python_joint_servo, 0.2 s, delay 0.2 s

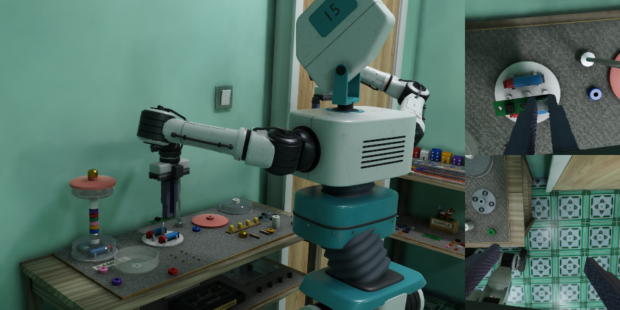R joints 121 59 -92 98 -70 111 -137, 420 -320 317, 0 0 -100, 0 -100 0, 128. L joints 104 49 -113 91 -81 77 -127, 503 288 93, 0 0 -100, 23 -97 0, 17. Torso joints 364. Base. Camera -855 1059 621, 78 -58 -21, -59 -81 3
right.servo_j([2.111, 1.022, -1.611, 1.708, -1.219, 1.940, -2.394])
right.gripper.move(0.128)
left.servo_j([1.812, 0.850, -1.970, 1.596, -1.416, 1.349, -2.209])
left.gripper.move(0.017)
torso.move(0.364)
base.move(0.000, 0.000, 0.000)

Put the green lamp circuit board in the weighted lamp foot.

left.servo_j([1.806, 0.853, -1.972, 1.605, -1.422, 1.341, -2.203])
left.gripper.move(0.000)
